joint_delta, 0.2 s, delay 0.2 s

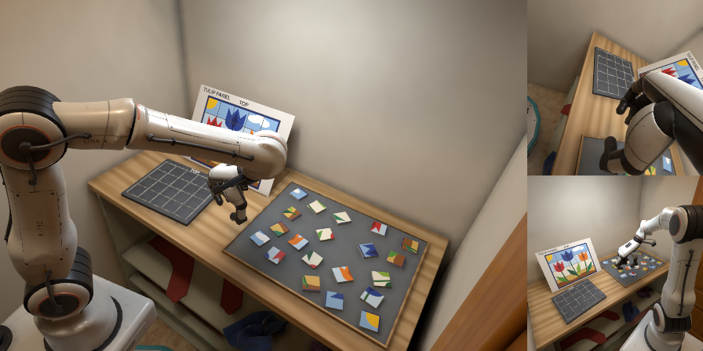R joints 45 3 112 8 92 -143, 426 -192 172, -1 -1 -100, 51 86 -2, 30, tips 23 31 157, 23 102 158, 9 62 106, -14 57 94, -30 56 85. Torso joints 475. Base. Camera -185 -529 858, 73 28 -62, 39 -92 4

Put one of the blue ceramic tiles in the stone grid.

R442544462520484504501t500499500i500500500m500499499l500500499 B500500500
